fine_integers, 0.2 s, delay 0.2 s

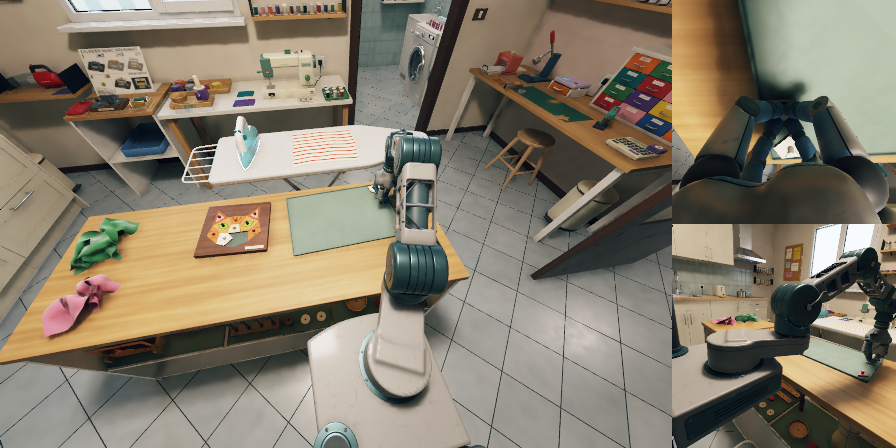R 676 -219 34, 0 0 -100, 74 67 0, 6, tips 0 -12 157, 12 0 157, 0 13 157, -13 0 157. Base. Camera 14 147 752, 61 -13 -78, -21 -98 0
67560,-21851,3439,12786,28664,31,645,0,-1195,15702,1206,0,15720,0,1350,15713,-1344,0,15710,0,0,0

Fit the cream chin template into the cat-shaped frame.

67250,-19806,6919,13850,28158,32,0,0,-216,15165,-323,0,14840,0,-137,14878,137,0,14860,9,0,-2
